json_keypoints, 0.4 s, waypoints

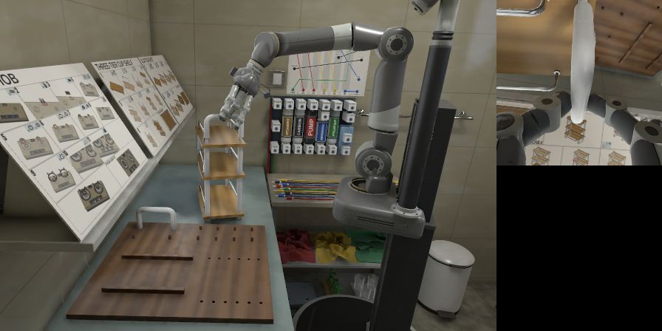R 566 167 421, 44 32 -84, -57 82 1, 13, tips 0 -19 176, 30 96 176, 0 17 178, -30 95 176. Camera 68 1226 647, 34 -88 -33, -93 -37 3
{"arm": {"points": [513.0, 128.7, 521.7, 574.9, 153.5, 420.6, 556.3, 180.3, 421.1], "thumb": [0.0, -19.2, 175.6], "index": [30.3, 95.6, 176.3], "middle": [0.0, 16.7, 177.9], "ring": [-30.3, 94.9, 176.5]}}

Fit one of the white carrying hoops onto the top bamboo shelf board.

{"arm": {"points": [513.9, 128.3, 499.7, 571.8, 158.7, 398.6, 560.3, 175.1, 399.0], "thumb": [0.0, -6.5, 170.1], "index": [30.3, 95.5, 176.4], "middle": [0.0, -5.3, 168.8], "ring": [-30.3, 95.3, 175.8]}}
